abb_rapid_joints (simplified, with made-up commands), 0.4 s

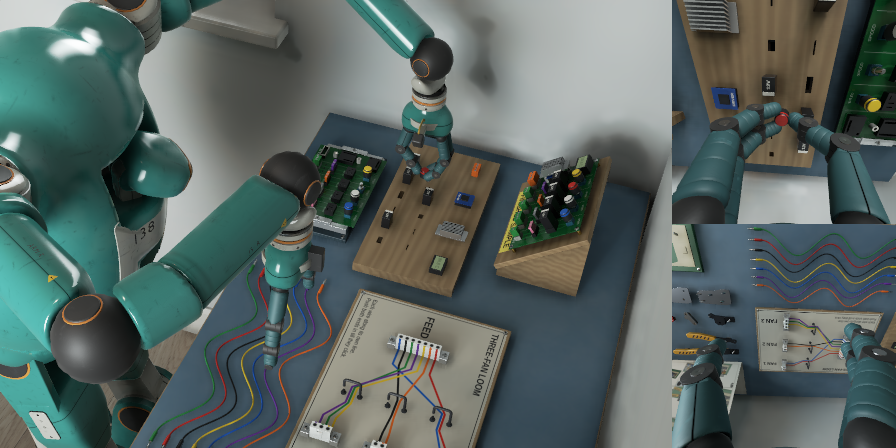R joints 93 66 -66 113 103 -95 -22, 401 -179 262, 0 0 -100, 0 100 0, 126, tips 0 -75 146, 12 74 147, -12 74 147. L joints 88 74 -104 83 104 -59 17, 496 412 66, 5 -1 -100, -99 10 -5, 5, tips 0 12 145, 12 -11 147, -12 -10 146. Torso joints 487. Base. Camera 654 -1151 1357, -14 72 -68, 97 24 5
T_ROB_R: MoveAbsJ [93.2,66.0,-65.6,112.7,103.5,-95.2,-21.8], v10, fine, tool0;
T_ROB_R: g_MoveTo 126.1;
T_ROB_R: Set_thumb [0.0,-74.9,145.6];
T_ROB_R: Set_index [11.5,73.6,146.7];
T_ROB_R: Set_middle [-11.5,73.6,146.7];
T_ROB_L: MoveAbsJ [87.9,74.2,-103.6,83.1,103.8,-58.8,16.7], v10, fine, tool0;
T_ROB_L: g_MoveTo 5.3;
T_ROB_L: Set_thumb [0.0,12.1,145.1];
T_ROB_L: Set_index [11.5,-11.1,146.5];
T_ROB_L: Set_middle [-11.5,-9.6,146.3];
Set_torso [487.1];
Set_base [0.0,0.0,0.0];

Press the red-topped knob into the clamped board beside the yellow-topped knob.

T_ROB_R: MoveAbsJ [93.3,66.0,-65.5,112.8,103.5,-95.3,-21.7], v10, fine, tool0;
T_ROB_L: MoveAbsJ [90.3,84.3,-105.6,105.9,94.9,-56.8,31.3], v300, fine, tool0;
T_ROB_L: g_MoveTo 0.0;
T_ROB_L: Set_thumb [0.0,3.1,141.1];
T_ROB_L: Set_index [11.5,-3.1,143.5];
T_ROB_L: Set_middle [-11.5,-3.6,144.3];
Set_base [-0.1,0.0,0.0];
